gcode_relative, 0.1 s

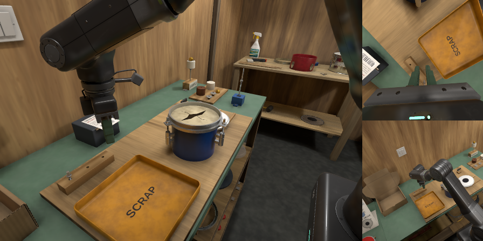R 653 157 945, 0 0 -100, -89 45 0, 15. Base. Camera 269 395 1230, 48 -72 -49, -82 -57 2

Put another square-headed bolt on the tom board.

G91 G1 X-10.9 Y-20.8 Z9.3
